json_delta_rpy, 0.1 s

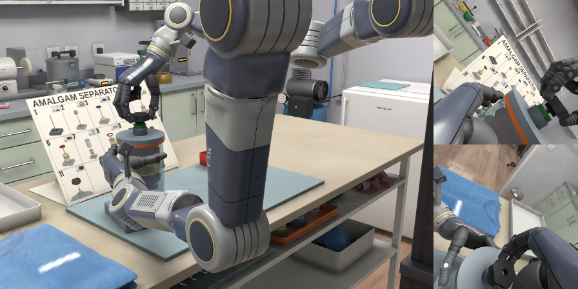R 605 -33 263, -1 0 -100, 33 94 -1, 35, tips 15 22 124, 24 72 126, 6 72 125, -10 40 62, -21 39 56. L 599 -16 179, 34 -93 11, -94 -34 0, 96, tips 15 18 120, 21 -110 122, 4 -112 122, -12 -113 118, -28 -110 98. Base. Camera -280 663 515, 65 -70 -28, -73 -68 0

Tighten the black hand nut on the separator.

{"right": {"position": {"x": -0.1, "y": 0.2, "z": -1.1}, "rotation": {"roll": 0.3, "pitch": -0.3, "yaw": -9.5}, "grip": 0.21, "ring": {"ring_x": 0.1, "ring_y": -0.1, "ring_z": -1.4}, "little": {"little_x": 0.5, "little_y": 0.1, "little_z": -1.6}}}
